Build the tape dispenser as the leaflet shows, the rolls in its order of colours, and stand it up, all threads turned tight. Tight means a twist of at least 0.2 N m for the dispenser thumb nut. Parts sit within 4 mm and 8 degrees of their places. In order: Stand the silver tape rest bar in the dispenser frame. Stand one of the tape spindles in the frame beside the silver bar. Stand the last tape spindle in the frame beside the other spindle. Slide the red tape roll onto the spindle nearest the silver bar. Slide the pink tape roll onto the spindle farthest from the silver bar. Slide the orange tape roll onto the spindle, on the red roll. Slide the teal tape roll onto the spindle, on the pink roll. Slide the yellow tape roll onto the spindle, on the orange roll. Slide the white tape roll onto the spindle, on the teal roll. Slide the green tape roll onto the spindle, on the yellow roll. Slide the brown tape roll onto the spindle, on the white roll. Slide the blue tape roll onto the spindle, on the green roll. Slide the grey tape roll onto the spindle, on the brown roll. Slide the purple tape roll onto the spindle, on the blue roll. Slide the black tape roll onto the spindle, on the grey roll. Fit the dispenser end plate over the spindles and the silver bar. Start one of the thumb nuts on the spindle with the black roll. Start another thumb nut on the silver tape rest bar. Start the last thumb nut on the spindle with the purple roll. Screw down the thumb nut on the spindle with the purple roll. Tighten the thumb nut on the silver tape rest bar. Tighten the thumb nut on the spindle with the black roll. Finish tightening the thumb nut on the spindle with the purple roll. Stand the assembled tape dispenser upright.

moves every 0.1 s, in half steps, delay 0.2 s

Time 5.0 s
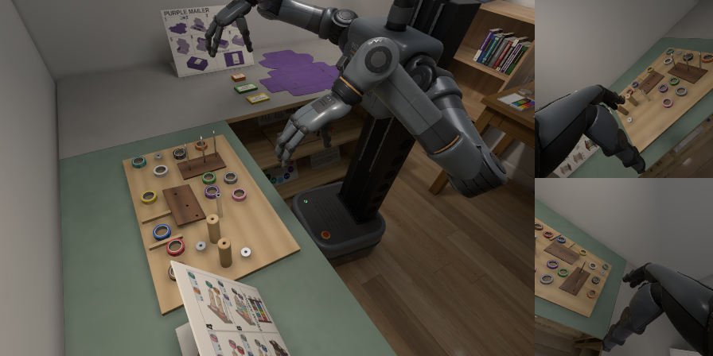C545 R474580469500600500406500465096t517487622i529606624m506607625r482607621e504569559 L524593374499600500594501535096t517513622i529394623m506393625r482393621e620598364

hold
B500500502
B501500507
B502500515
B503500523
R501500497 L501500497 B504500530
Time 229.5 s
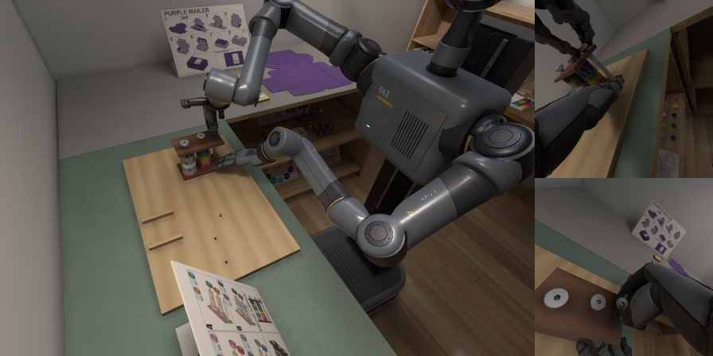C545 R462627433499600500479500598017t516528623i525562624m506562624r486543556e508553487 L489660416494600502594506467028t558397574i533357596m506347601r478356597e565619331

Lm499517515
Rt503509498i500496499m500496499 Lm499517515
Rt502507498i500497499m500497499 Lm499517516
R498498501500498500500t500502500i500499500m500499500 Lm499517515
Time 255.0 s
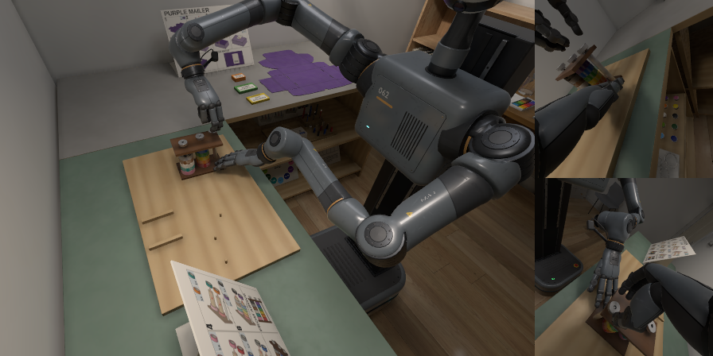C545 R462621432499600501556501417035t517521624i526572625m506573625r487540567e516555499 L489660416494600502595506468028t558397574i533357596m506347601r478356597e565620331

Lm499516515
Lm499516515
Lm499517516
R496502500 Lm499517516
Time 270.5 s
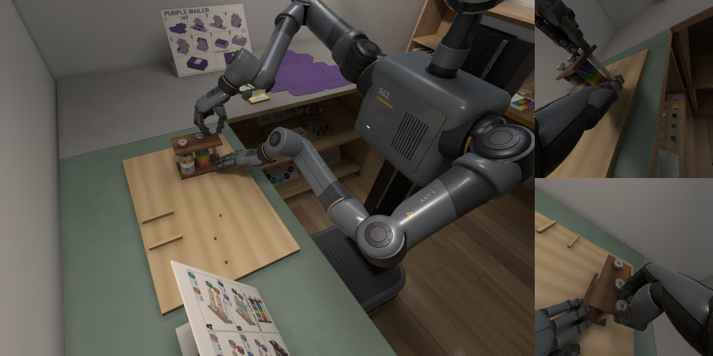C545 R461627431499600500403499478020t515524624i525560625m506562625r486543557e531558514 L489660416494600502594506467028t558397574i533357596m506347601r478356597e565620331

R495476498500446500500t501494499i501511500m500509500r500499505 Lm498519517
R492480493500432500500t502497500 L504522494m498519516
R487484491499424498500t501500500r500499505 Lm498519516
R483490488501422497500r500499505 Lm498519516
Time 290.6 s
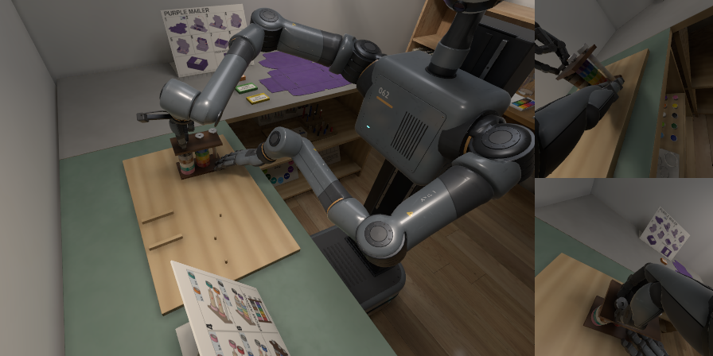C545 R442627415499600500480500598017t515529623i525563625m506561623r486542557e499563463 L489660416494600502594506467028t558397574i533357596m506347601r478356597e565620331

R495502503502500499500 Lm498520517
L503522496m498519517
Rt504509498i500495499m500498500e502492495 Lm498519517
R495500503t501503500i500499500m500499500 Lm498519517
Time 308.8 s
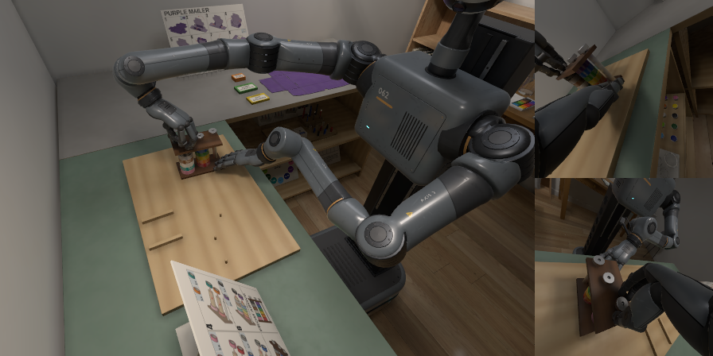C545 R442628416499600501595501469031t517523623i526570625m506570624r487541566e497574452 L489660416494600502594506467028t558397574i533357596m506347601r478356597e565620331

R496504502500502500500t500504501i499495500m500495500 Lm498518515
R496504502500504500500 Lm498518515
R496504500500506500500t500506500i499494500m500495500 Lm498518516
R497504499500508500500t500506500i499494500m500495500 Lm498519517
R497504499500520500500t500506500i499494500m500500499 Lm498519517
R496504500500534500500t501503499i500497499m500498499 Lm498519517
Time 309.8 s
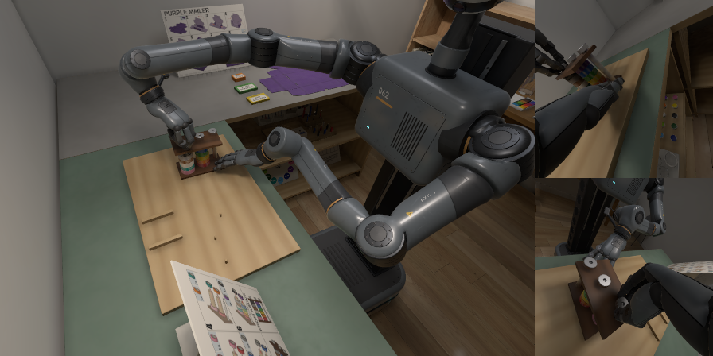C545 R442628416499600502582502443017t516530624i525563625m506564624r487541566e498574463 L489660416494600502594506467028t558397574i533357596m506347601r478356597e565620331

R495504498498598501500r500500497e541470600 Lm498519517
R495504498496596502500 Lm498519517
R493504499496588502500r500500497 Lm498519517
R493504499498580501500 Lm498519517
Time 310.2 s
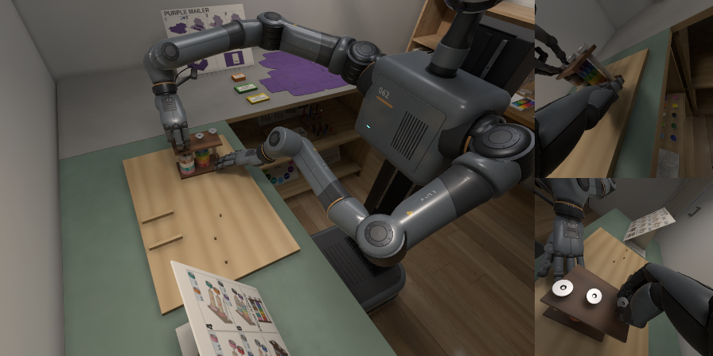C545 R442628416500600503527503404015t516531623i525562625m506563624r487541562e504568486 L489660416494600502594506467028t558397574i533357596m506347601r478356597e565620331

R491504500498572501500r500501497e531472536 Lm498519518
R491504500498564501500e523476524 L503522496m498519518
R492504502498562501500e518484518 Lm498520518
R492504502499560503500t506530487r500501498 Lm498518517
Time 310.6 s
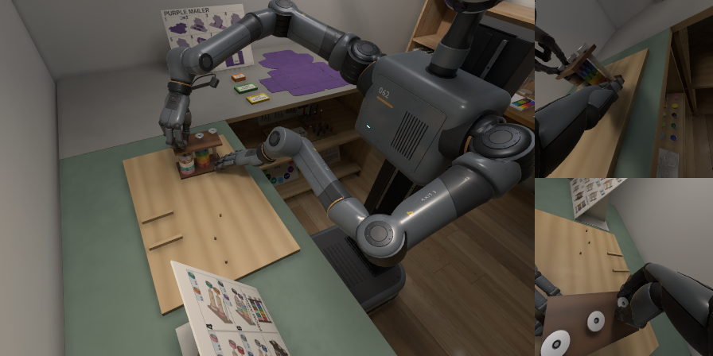C545 R442628415500600501467501405015t515531623i525562624m506563624r487541559e512562497 L489660416495600502594506467028t558397574i533357596m506347601r478356597e565620331

R492504502501548502500 Lm498518517
R492504502500534500500 Lm498518516
R493504504498528501500 L501522497m498518516
R491502504500526500500 Lm498518516
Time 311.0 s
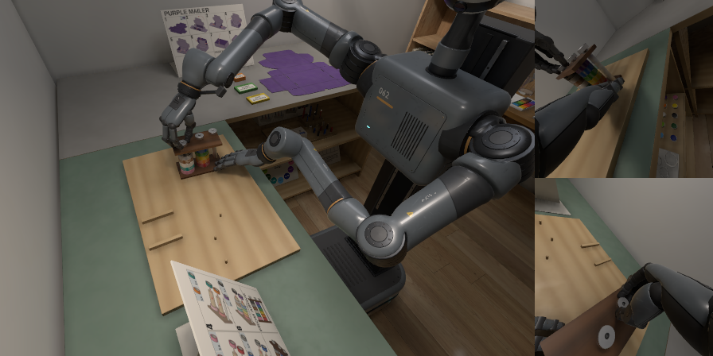C545 R442628415500600501432501426015t514531623i525561624m506563624r486542557e515560500 L489660416494600502594506467029t558397574i533357596m506346601r478356597e565620331

R491502504500526500500 Lm498519517
R493502504501526502500t509530487 Lm498520517
R493502504501526502500 Lm498520517
R493502504500526500500 Lm498520517
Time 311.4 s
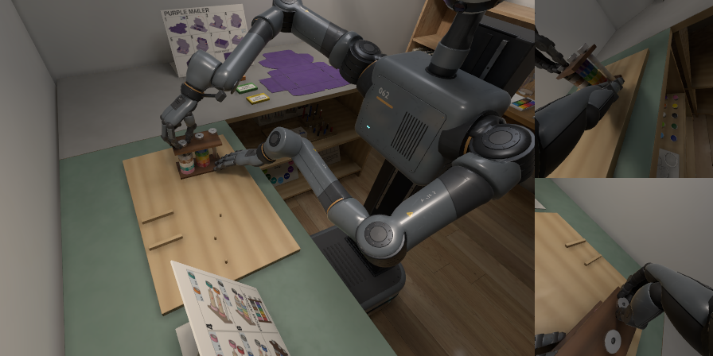C545 R442628415500600500420500440015t513530623i525561624m506563624r486542556e515560500 L489660416494600502594506467028t558397574i533357596m506346601r478356597e565620331

R493502504500526500500 Lm498520517
R493502504500524500500 Lm498520517
R493502504500524500500 Lm498520517
R493502504502526499500 L504522496m498520517
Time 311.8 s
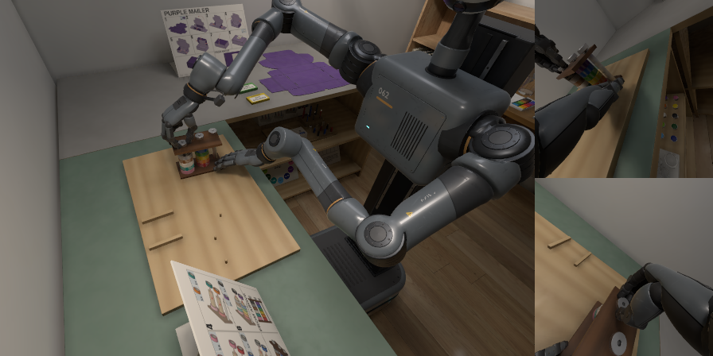C545 R442628415500600500410500456015t514530623i525561624m506563624r486542556e514561500 L489660416494600502594506467028t558397574i533357596m506347601r478356597e565620331

R495502503502526499500 Lm498520517
R495502503500524500500 Lm498520517
R496502502500494500500t510531487m500486494 Lm498520518
Lm498520518
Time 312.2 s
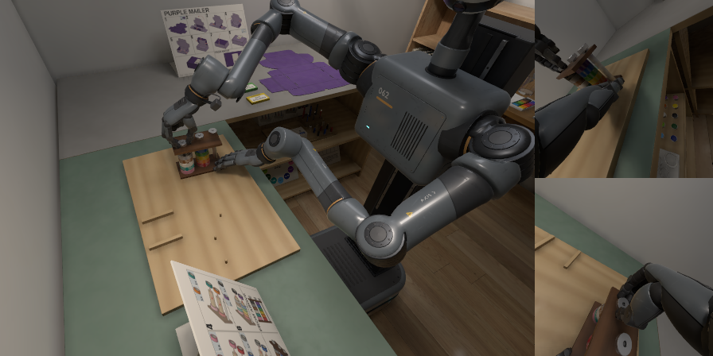C545 R442628415500600500404500472015t514530623i525561624m506563624r486542556e513561498 L489660416494600502594506467028t558397574i533357596m506347601r478356597e565620331

Lm498520518
Lm498520518
Lm498520518
R496502502500506500500 Lm498520518
R496502502500516500500 Lm498520518
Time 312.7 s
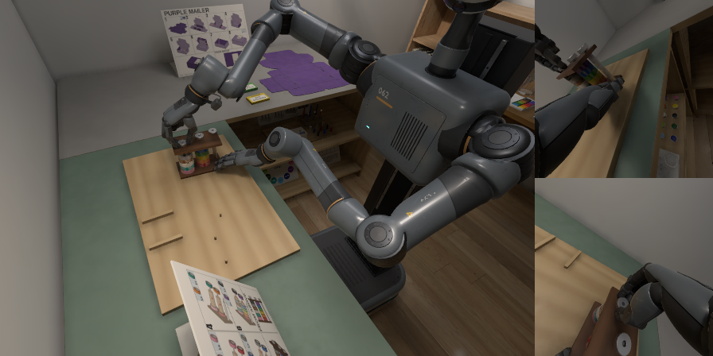C545 R442627415500600500405500469015t516530623i525561625m506563624r486542556e513561499 L489660416494600502594506467028t558397574i533357596m506347601r478356597e565620331

R496502502502526499500 Lm498520518
R495502503502532499500 Lm498520517
R495502503500532500500 Lm498520517
R495502503500532500500 Lm498520517
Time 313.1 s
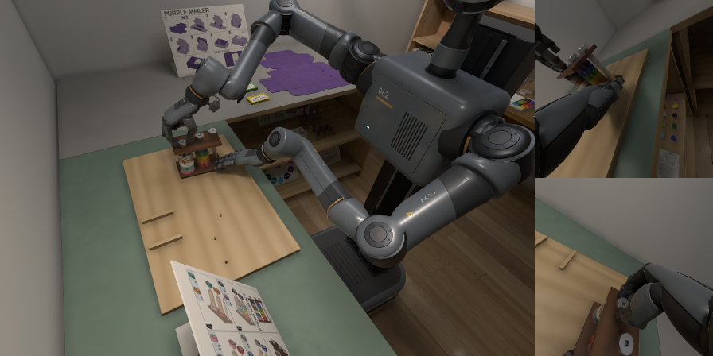C545 R442627415500600500402500478015t515530623i525561624m506563624r486542556e512562498 L489660416494600502594506467028t558397574i533357596m506347601r478356597e565620331

R496502502500532500500 Lm498521518
R496502502500532500500 Lm498521518
R496502502502528499500 Lm498521518
R496502502502516499500t511531487 Lm498521518
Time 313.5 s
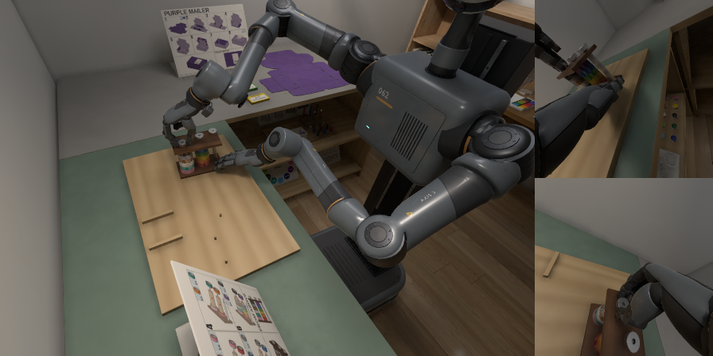C545 R442627415500600500400500501015t515530623i525561624m506563624r486542556e510562494 L489660416494600502594506467028t558397574i533357596m506347601r478356597e565620331

Lm498521518
Lm498521518
Lm498521518
Lm498521518
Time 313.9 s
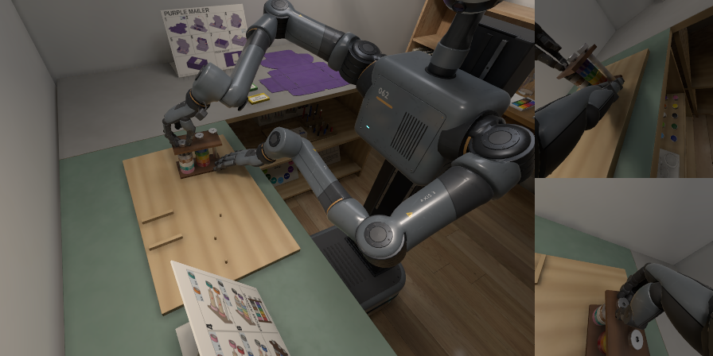C545 R442627415500600500401500513015t514530623i525561624m506563624r486542556e509563492 L489660416494600502594506467028t558397574i533357596m506347601r478356597e565620331

Lm498521518
Rt508521493i499490497m500490496 Lm498521518
R497500504t502505499i500498499m500498499 Lm498521518
R497500504499496498500t500499500i500501500m500501500 Lm498521518
R498498501500490500500t500499500i500501500m500501500e505492506 Lm498521518
R498492501500482500500t500499500i500502500m500502500e509488509 Lm498521518
R498484501500470500500t500499500i500502500m500503500 Lm498521518
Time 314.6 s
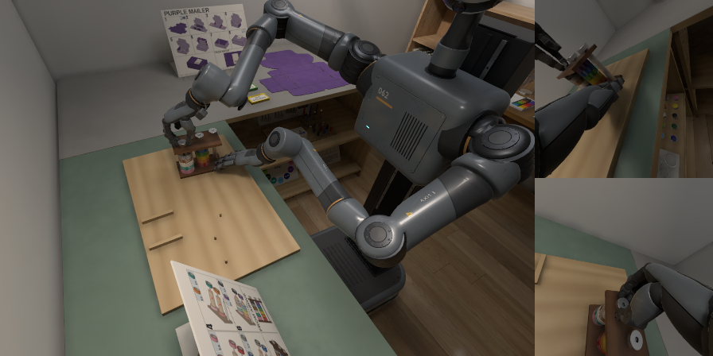C545 R441627415500600500401500512018t514528623i525562625m506564625r486542556e509562492 L489660416494600502594506467028t558397574i533357596m506347601r478356597e565620331

R501480502499456498500t501494500i501507500m500506500r500499503 Lm498521518
R502478504499430498500t502493500i501508500m500506500r500499505 Lm498521518
R505480506500412500500t502495500r500500506 Lm498521518
R510486511500412500500r500499506 Lm498521518
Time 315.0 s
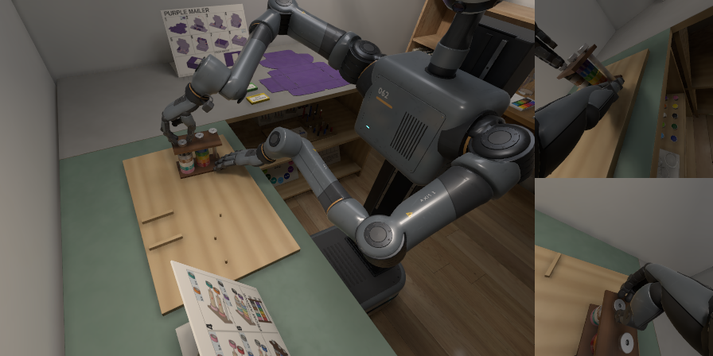C545 R442624415500600500401500490024t514526623i525566625m506568625r487542557e512560496 L489660416494600502594506467028t558397574i533357596m506347601r478356597e565620331

R512492512499416498500t501500500r500499505 Lm498521518
R513496513499420498500r500499504 Lm498521518
R516500514500422500500 Lm498521518
R519502515499418498500 Lm498521519
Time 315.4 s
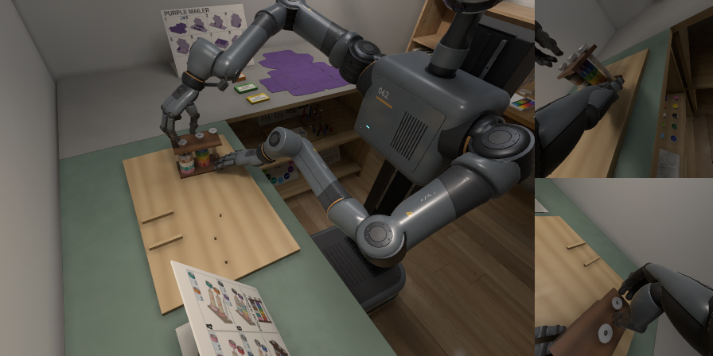C545 R444621418500600501427501431034t516521623i526572625m506572625r487541564e518559503 L489660416494600502594506467028t558397574i533357596m506347601r478356597e565620331

R520502517499410498500 Lm498521519
R522502518499404498500 Lm498522519
R521502514501402497500 Lm498520518
R515502513501406497500 Lm498521518
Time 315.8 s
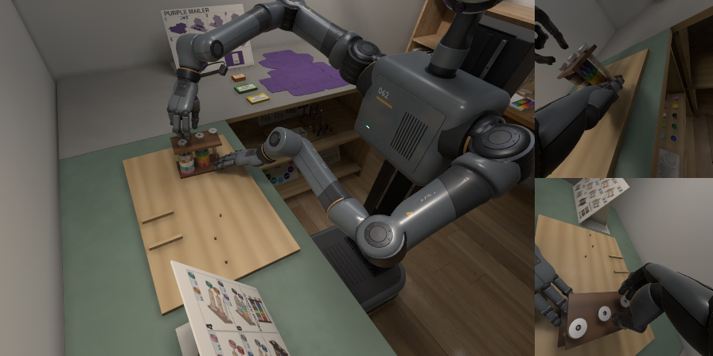C545 R448621422499600501481501402034t517521623i526572625m506572625r487540566e517560503 L489660416494600502594506467028t558397574i533357596m506347601r478356597e565620331

R511502508501424497500 Lm498520517
R507504505501448497500 Lm498520517
R504510503501474497500 Lm498520517
R500512500 Lm498521517
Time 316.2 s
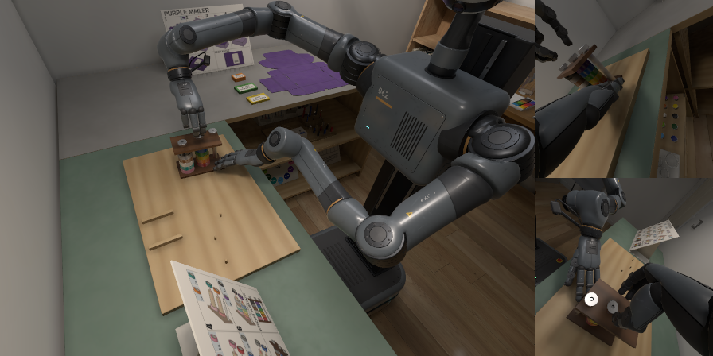C545 R452621424498600501546501411034t517521623i526572625m506572625r487540566e509565495 L489660416494600502594507467028t558397574i533357596m506347602r478356597e565620331

Lm498521517
Lm498521517
R498502501 Lm498521517
Lm498521518
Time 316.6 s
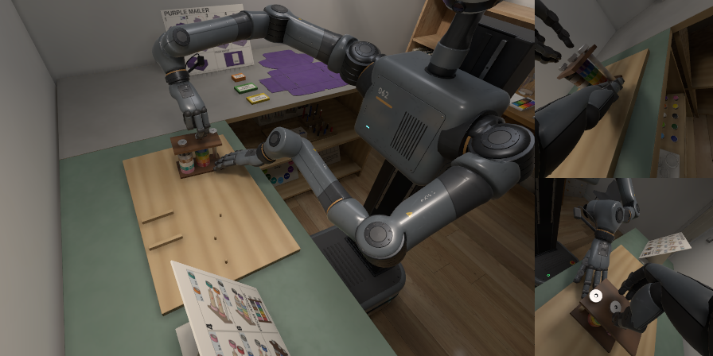C545 R453622425499600501556501417034t517521623i526572625m506572625r487540566e508566492 L489660416494600502594506467028t558397574i533357596m506347601r478356597e565620331

Lm498522518
Lm498522518
R499500498 Lm498522519
Lm498522519
Lm498522519
Lm498521518
Lm498521518
Rt500501500i500498500m500498500 Lm498521518
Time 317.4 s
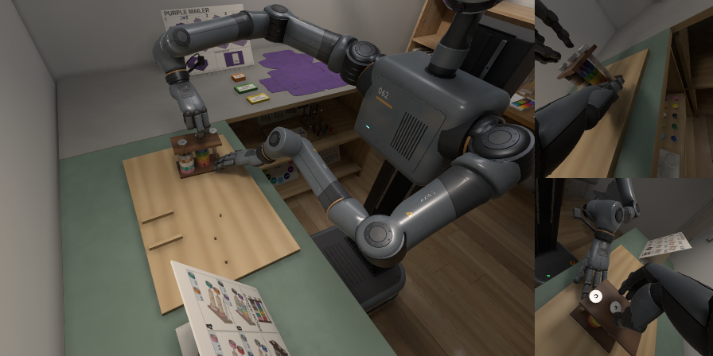C545 R453622425499600501556501417034t517521623i526572625m506572625r487540566e508566492 L489660416494600502594506467028t558397574i533357596m506347601r478356597e565620331

R498512501t500502500m500499500 Lm498521518
R496526502t501509499i500495499m500496499r500500499 Lm498521518
R496530502t500502500i500499500m500498500r500500501 Lm498521518
R498526501t500505499i500497499m500497499r500500499e499500498 Lm498521519
R498516501t499498500i500501500m500500501r500500501 Lm498521518
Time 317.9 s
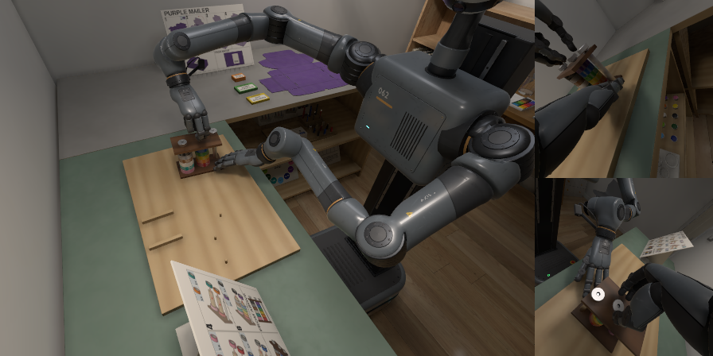C545 R453625425499600501556501417027t517526623i526569624m506569624r487540566e508567492 L489660416494600502594506467028t558397574i533357596m506347601r478356597e565620331

Rt500498500 Lm498521518
Rt500497501 Lm498521518
Rt500499501 Lm498521518
Rt500501500m500497499 Lm498521518
Rt500506500i500497501m500494500 L504522496m498521518
R498502501500502500500t500506500 Lm498521518
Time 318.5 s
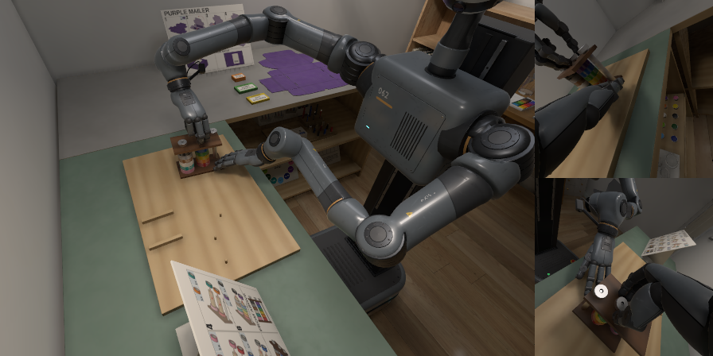C545 R453628425499600501556501417029t517524624i526569624m506569625r487540567e507567492 L489660416494600502594506467028t558397574i533357596m506347602r478356597e565620331

R498502501500506500500i500496500m500495500 Lm498521518
R499502498500510500500t500499500i499493500m500494500 Lm498521517
R499502498500520500500m500499500 Lm498521517
R497502499499534498500i499494499 Lm498521517
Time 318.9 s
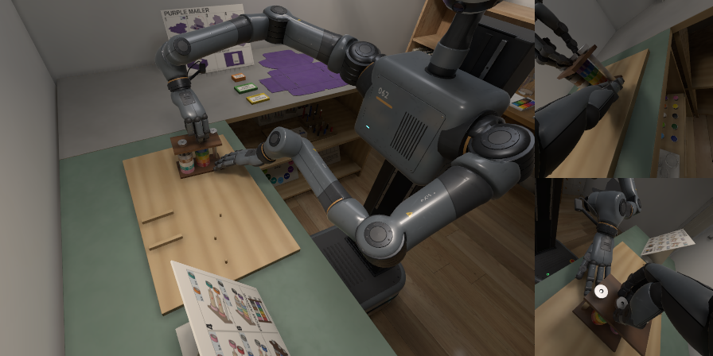C545 R453628425499600501554501416022t517527624i525567625m506563625r487540567e508567493 L489660416494600502594506467028t558397574i533357596m506347602r478356597e565620331

R496504502500560500500t501506499i500497499m500497499 Lm498520517
R496504502500584500500t502519495i499493497m500490496r500500498 Lm498520518
R496502502498588501500t503529490i499487495m500485493r500500497 L504520496m498520518
R496504502498580501500t504533487i499484494m500483492 Lm498521518
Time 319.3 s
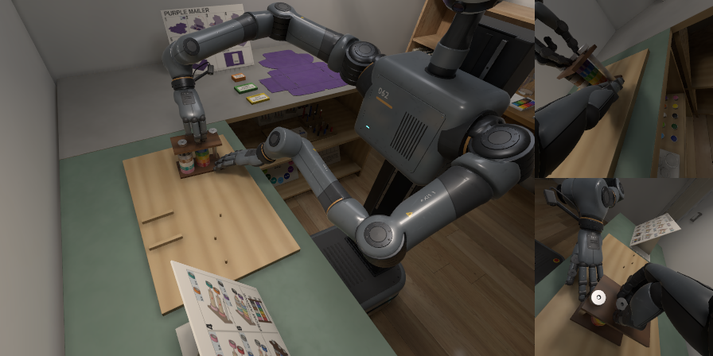C545 R453628425500600501528502404020t516525624i525562625m506562625r487540567e512565498 L489660416494600502594506467028t558397574i533357596m506347601r478356597e565620331

R496502500500568500500i499484494r500500497 L503522496m498521518
R496502500500562500500i499484494r500500497 Lm498521518
R496502500501562502500r500500497 L504522496m498520517
R498502501499562503500r500500497 Lm498520517
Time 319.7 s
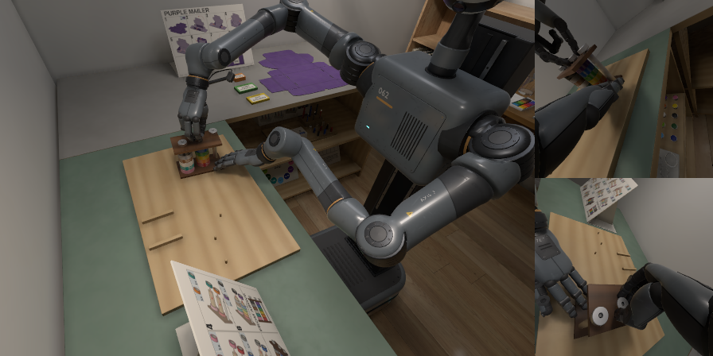C545 R453628425500600501469501405015t516529623i525561624m506560625r487540564e521562508 L489660416494600502594506467028t558397574i533357596m506347602r478356597e565620331

R497502499498560501500 Lm498520517
R496502500500556500500r500501497 Lm498520517
R496502500500556500500e496498497 Lm498520517
R497502499500556500500 Lm498520517
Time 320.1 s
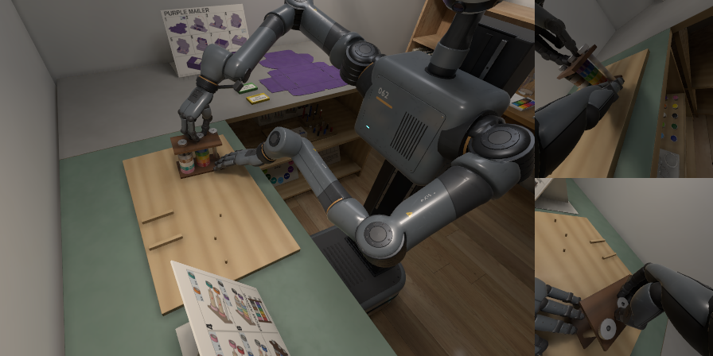C545 R453627425500600501430500428015t515529623i525561624m506560625r487541560e525561511 L489660416494600502594506467028t558397574i533357596m506347602r478356597e565620331

R497502499500556500500r500501498 Lm498520517
R498502501500556500500 Lm498520517
R498502501500556500500 Lm498520517
R496502500500556500500 Lm498520517
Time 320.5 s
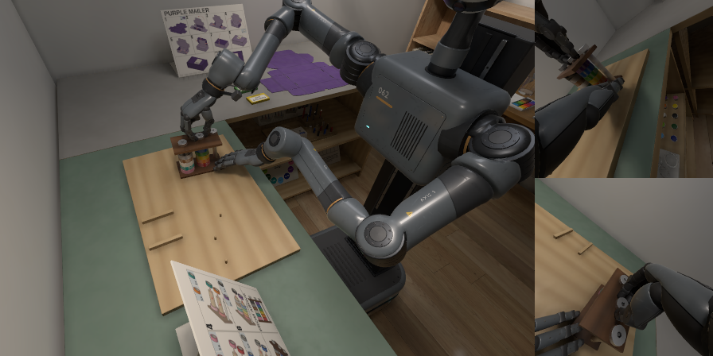C545 R453627425500600501407500464015t515529623i525561624m506560625r487542558e523561510 L489660416494600502594506467028t558397574i533357596m506347602r478356597e565620331

R496502500500556500500 Lm498520517
R498502501500556500500e470500466 Lm498519517
R498502501500556500500 Lm498519517
R497502499500556500500 Lm498519516
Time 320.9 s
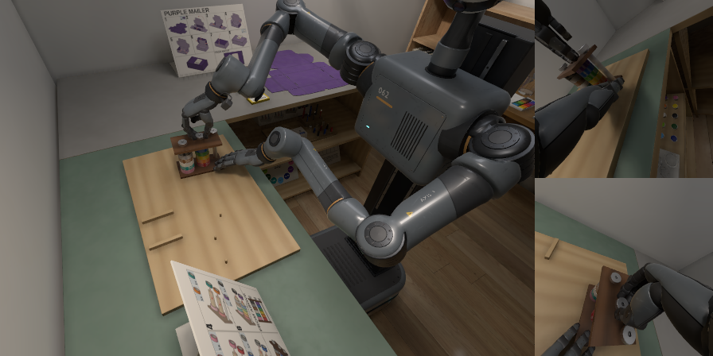C545 R452627425500600500400500505015t515529623i525561624m506560625r486542556e518563505 L489660416494600502594506467028t558397574i533357596m506347602r478356597e565620331

R497502499500556500500 Lm498520517
R498502501500554500500 Lm498520517
R498502501501554497500t507531488r500501500 Lm498520517
R497502499501556497500 Lm498519517
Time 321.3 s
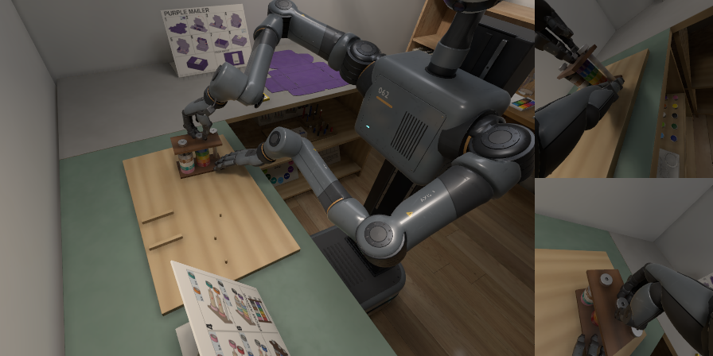C545 R452627425499600500411499546015t515529623i525561624m506560625r486542556e511564497 L489660416494600502594506467028t558397574i533357596m506347601r478356597e565620331

R497502499500556500500e477500453 Lm498519516
R497502499500554500500 Lm498519516
R497502499500556500500 Lm498519517
R497502499500556500500e484492454 L503520496m498519517
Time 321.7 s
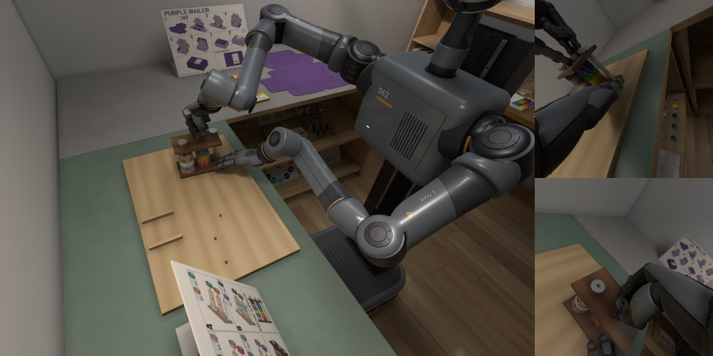C545 R452627425500600500438500579015t516529623i525561624m506560625r486543556e505565487 L489660416494600502594506467028t558397574i533357596m506347601r478356597e565620331

R497502499500554500500e490470453 Lm498519517
R497502499500552500500e493466454 Lm498519517
R497502499499536498500 Lm498519517
R497502499499514498500e499488485 Lm498519517
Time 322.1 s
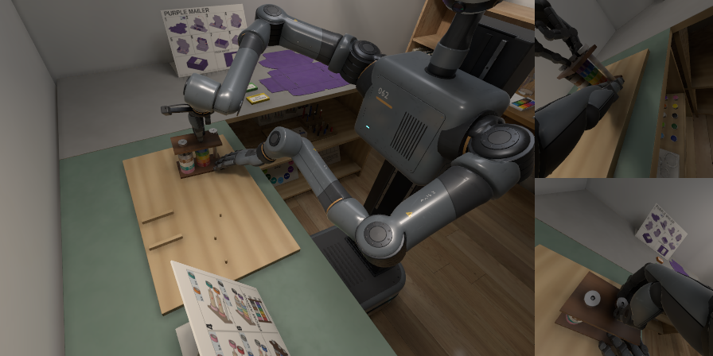C545 R452627425499600500476500597015t516529623i525561624m506560625r486543556e502563478 L489660416494600502594506467028t558397574i533357596m506347602r478356597e565620331

R497502499500502500500 Lm498519516
Lm498519516
Rt505527490i499486495m500486493 Lm498519516
R497500499t502511497i500494498m500494497 Lm498519516
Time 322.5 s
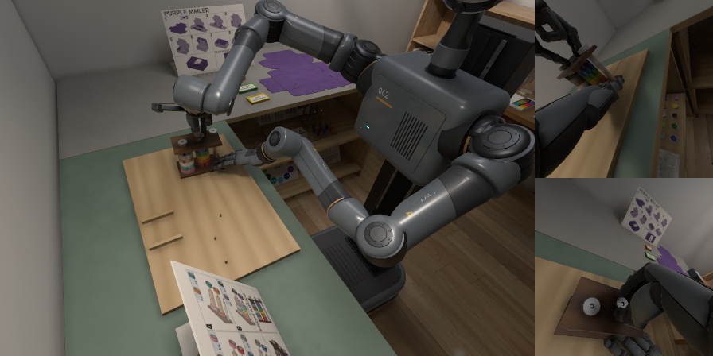C545 R452627425499600500492500600015t516529623i525561624m506560625r486543556e502560474 L489660416494600502594506467028t558397574i533357596m506347602r478356597e565620331

R497498499500496500500t500499500i500501500m500501500 Lm498518516
R497492499500488500500t500499500i500501500e505482502 Lm498518516
R497486499500480500500t500499500i500501500m500501500e510474506 Lm498518516
R497484499500458500500t500498500i500501500m500501500 Lm498518516
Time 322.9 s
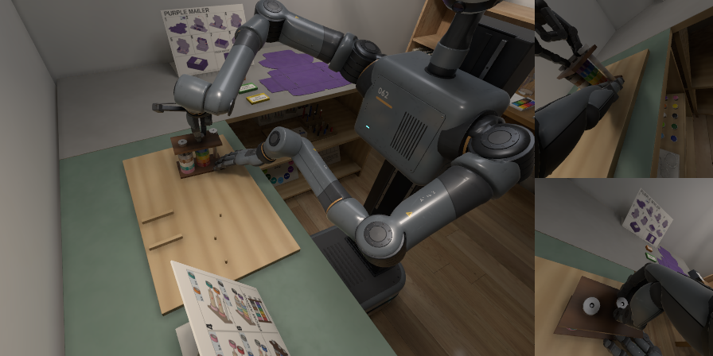C545 R452627425499600500490500599019t516527624i525563625m506562625r486543556e502559474 L489660416494600502594506467028t558397574i533357596m506348602r478356597e565620331

R497490499499434498500t500496500i500504500m500504499 Lm498518516
R496496502499412498500t500496500i501506500m500508499r500498504 Lm498518517
R498500501500396500500m500506500r500499505 Lm498518517
R500502500500390500500i500503500m500503500r500499505 Lm498518517
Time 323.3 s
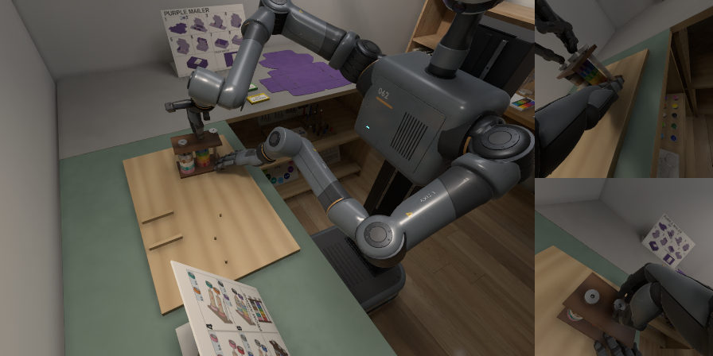C545 R452624425500600500452500588024t516525624i525565625m506565625r486543557e505555479 L489660416494600502594506467028t558397574i533357596m506347601r478356597e565620331

R498504501500390500500r500499505 Lm498518516
R498504501498388501500i500501500r500499505 Lm498518516
R498502501497388499500r500499504 Lm498518516
R498502501499394498500 Lm498517515
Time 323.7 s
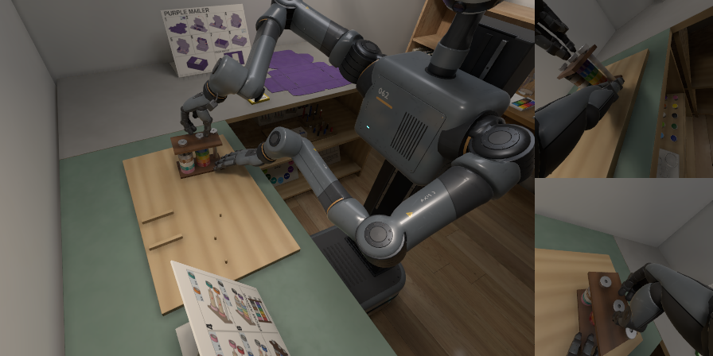C545 R452624424500600501403500524030t516523623i526569625m506570625r487541563e514557497 L489660416494600502594506467028t558397574i533357596m506347602r478356597e565620331

R496502502498402501500t500501500 Lm498517515
R496502500497410499500e526490521 Lm498517515
R496500500497420499500 Lm498517515
R496500500497426499500 Lm498517515
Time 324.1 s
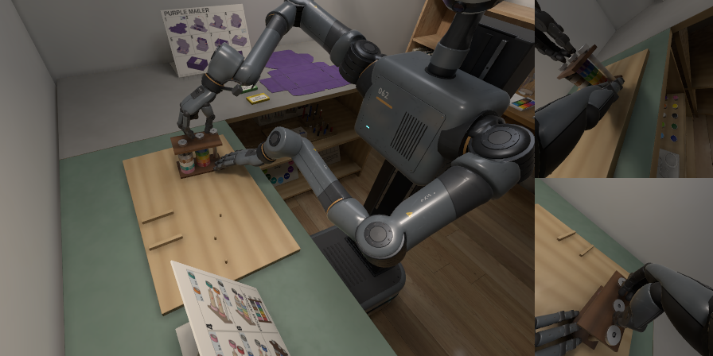C545 R453624425500600502414501448030t516523623i526570625m506570625r487540566e525558509 L489660416494600502594506467028t558397574i533357596m506347602r478356597e565620331

R496502502499426498500 Lm498517515
R496502502500424500500 Lm498517515
R497502499500422500500e467514474 Lm498517515
R497502499501414497500e454530465 Lm498517515
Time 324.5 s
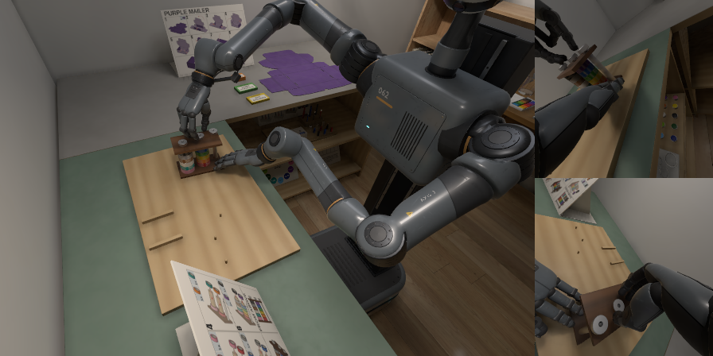C545 R453624425499600501456501410030t516524623i526570625m506570625r487540566e524556509 L489660416494600502594506467028t558397574i533357596m506347601r478356597e565620331

R497502499501402497500 Lm498517515
R497502499501392497500 Lm498517515
R499502498501388497500 Lm498517515
R500504500501386497500e440528407 Lm498517515
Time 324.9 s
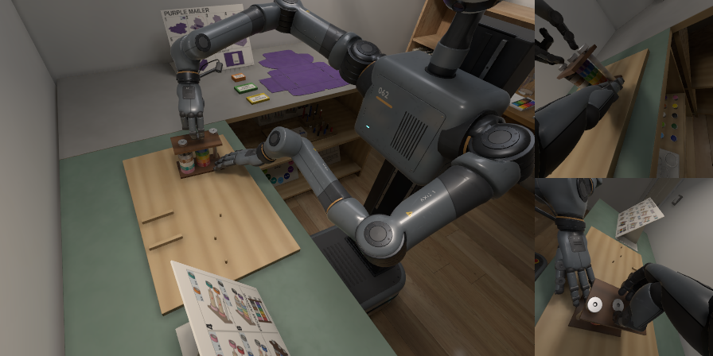C545 R452624425498600501524501403030t516524623i526570625m506570625r487540566e515561501 L489660416494600502594506467028t558397574i533357596m506347601r478356597e565620331

R498506501501388497500 Lm498517515
R498510501504406498500e465512415 Lm498517515
R498522501504438498500e480506441 Lm498517515
R496520502504468498500 Lm498517516
